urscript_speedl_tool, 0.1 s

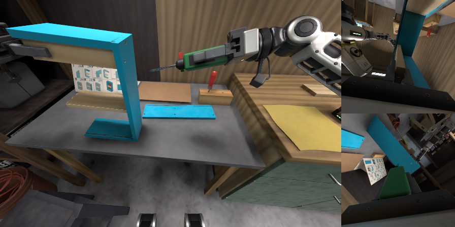R 77 111 329, -95 27 13, -25 -48 -84, 42. L -308 85 314, 99 10 -5, 5 0 100, 16. Base. Head 0 44. Camera 460, 0 70 72, 100 0 0

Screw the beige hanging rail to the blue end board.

speedl(in_tool([0.080, -0.237, -0.170, 1.04, 0.75, 0.31]), a=5) # right
rq_move(182) # right
speedl(in_tool([-0.094, 0.002, 0.191, -0.01, 0.55, -0.01]), a=5) # left
rq_move(255) # left
set_base([0.000, 0.000, 0.00])
set_head([0.00, 0.00])
